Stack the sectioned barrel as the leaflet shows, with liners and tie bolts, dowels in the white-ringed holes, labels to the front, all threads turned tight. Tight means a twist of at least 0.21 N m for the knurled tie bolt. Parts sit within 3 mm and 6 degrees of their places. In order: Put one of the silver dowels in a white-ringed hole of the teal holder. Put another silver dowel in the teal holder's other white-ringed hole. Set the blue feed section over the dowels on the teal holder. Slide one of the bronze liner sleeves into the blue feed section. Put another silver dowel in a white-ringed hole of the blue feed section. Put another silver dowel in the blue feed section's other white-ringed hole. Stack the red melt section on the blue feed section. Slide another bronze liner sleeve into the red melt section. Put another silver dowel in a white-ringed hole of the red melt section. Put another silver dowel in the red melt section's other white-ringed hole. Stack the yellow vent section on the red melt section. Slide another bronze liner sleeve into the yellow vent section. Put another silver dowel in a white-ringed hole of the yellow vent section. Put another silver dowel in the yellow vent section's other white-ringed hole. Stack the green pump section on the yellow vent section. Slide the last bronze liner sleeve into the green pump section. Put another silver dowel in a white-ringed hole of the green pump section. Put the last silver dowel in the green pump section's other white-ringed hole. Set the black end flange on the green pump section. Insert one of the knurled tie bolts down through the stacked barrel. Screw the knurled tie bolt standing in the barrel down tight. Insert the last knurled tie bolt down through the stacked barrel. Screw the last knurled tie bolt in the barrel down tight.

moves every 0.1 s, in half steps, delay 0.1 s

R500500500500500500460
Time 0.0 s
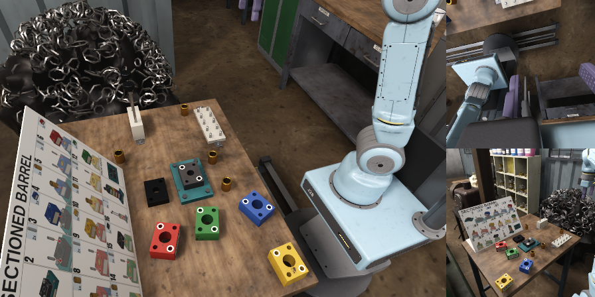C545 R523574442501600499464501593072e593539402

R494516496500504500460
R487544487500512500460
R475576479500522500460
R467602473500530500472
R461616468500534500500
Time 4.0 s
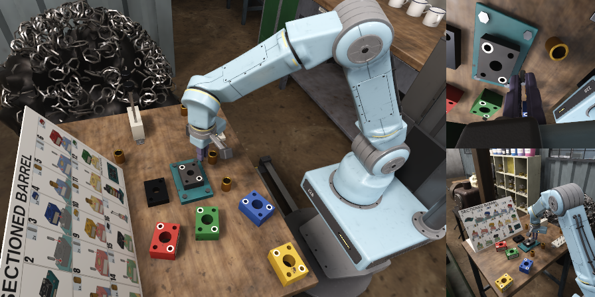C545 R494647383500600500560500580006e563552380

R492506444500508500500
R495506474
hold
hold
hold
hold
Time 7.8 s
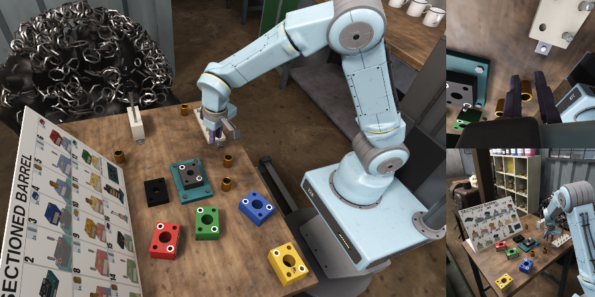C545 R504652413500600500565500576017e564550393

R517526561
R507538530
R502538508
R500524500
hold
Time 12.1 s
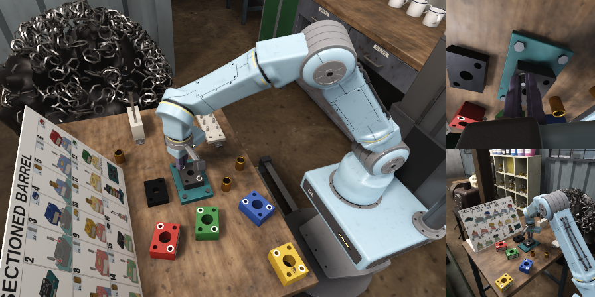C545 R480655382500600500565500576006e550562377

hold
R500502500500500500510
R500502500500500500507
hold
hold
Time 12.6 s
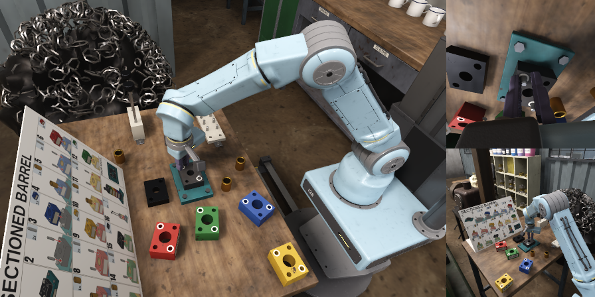C545 R480655382500600500565500576013e550562377

R500496500
R498478498
R506464490
R535470470500504500500
R566484451500506500540
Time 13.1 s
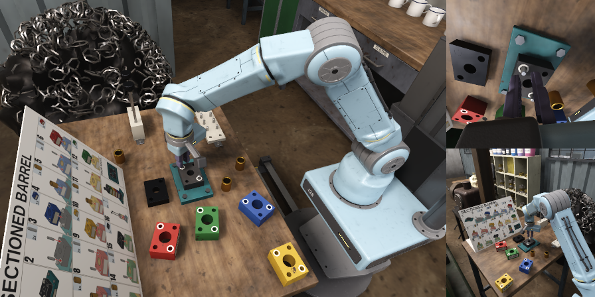C545 R482650381500600500565500576014e552560377

R589494438500508500540
R599502432500508500540
R603504429500508500540
R603504429500508500527
R601504428500508500500
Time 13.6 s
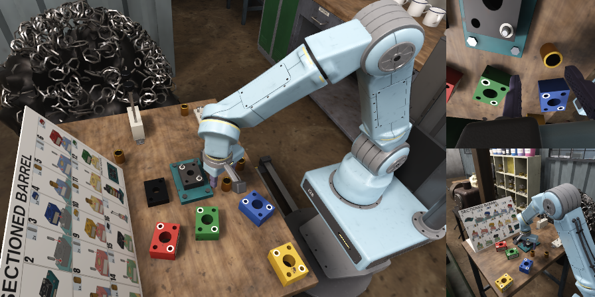C545 R507650363499600500570500571062e570550370

R593508434498506498500
R568512453498504498500
R543514472500502500500
R519508485
hold
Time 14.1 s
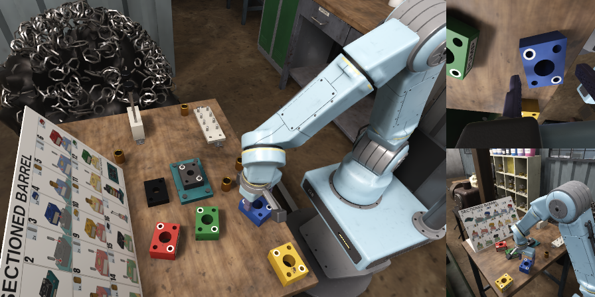C545 R526652350499600500574500568067e583545367

R498500500
hold
R500504502
R502516504
R502530506
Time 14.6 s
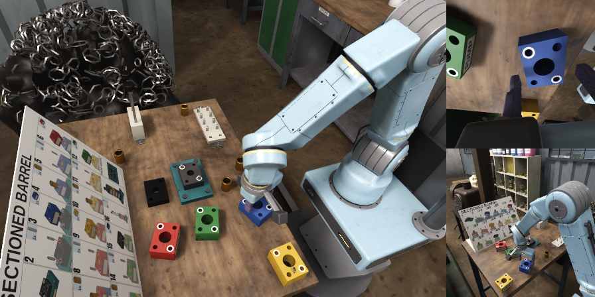C545 R526653350499600500573500568067e583545367

R504542506
R504542504500502498460
R502522502500502500460
R502506502500500500460
R502500500500500500460
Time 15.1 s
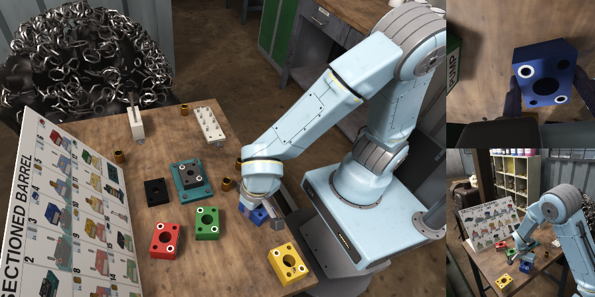C545 R527661351500600500574500567056e578547364

R500500500500500500490
R500500500500500500490
R500496500500500500490
R500484500
R492466504500502500500
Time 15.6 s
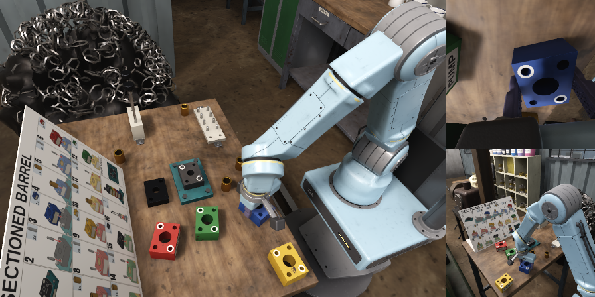C545 R527661351500600500574500567056e578547364

R467450519500510500500
R438438535500518500500
R416438546500522500500
R402446554502524500500
R395464557502526498500
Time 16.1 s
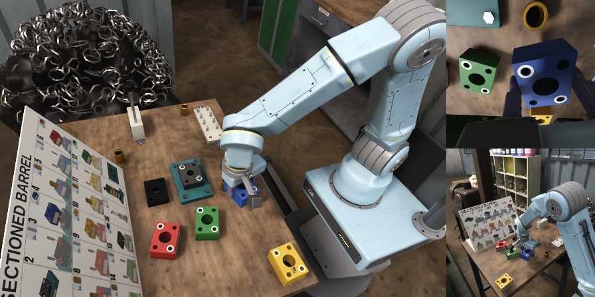C545 R509647361500600500584500554055e575547368

R397480557500524500500
R395490557500524500500
R406498554500522500500
R430506539500516500500
R455506526502510500500
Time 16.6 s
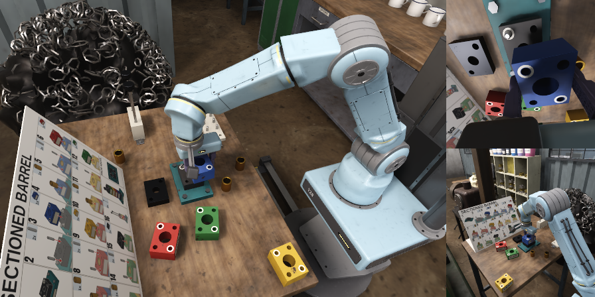C545 R485645374500600500593500537055e560556370

R480502509
R496498502500502500500
hold
R502494500500500498500
hold
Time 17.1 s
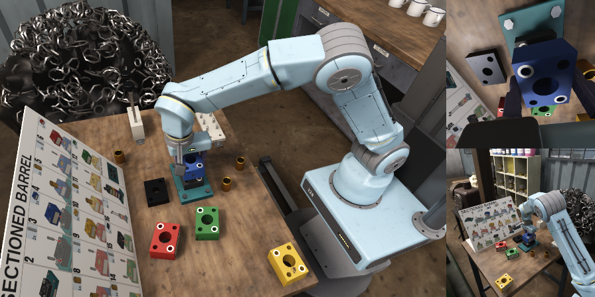C545 R481647376499600500594501534055e555560370

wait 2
R500496500
R500500500
R500502500502500498500
R500504500
R500506500
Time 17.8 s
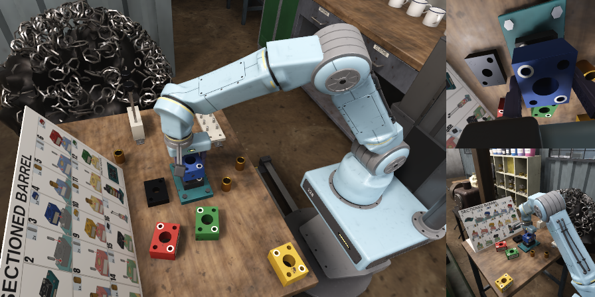C545 R481648376500600500594500534055e554560370

R502506500500500498500
R502506500
R502506500
R502506500
R502504500
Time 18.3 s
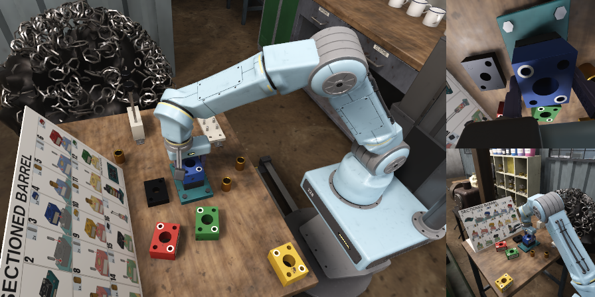C545 R481651376500600500594500534055e553562370

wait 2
R500494500
hold
R500494500500500498500
hold
R500500500500500500510
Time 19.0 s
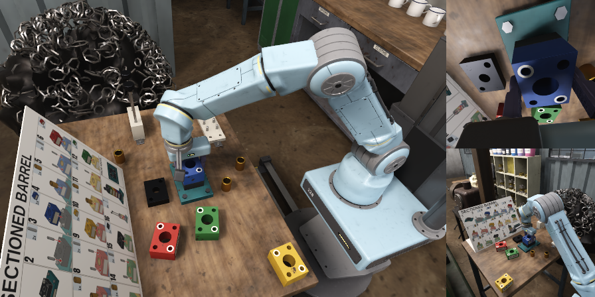C545 R481651376500600500594500534055e552562370

R502500500500500500507
R502500500
hold
R500496500
R498474500500500500500
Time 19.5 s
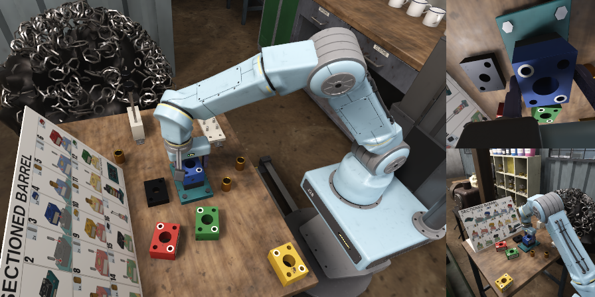C545 R481651376500600500594500534063e552562370

R500450502500498500500
R515446519500492500500
R536460540500484500500
R555482561500478500500
R565504571500476500476
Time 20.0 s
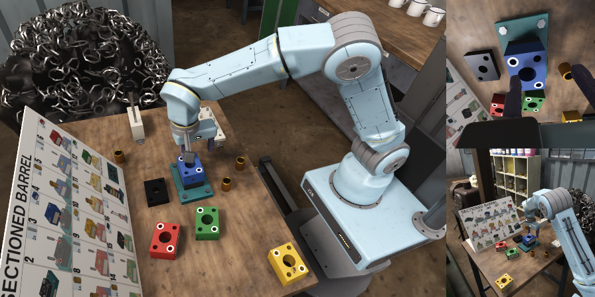C545 R487641384500600500590500544063e561554376

R563530569500476500500
R550548554500480500500
R531552531
R513544515502496500500
R504524504
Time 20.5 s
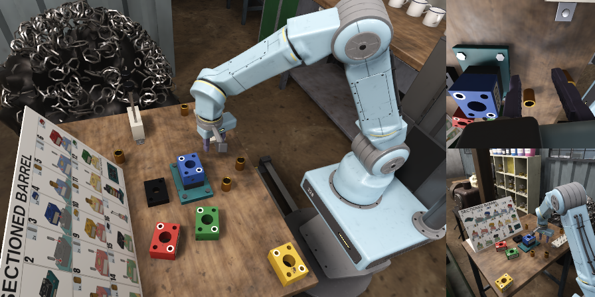C545 R499650396499600500583501556039e564551382

hold
hold
hold
R520498495
R545496488
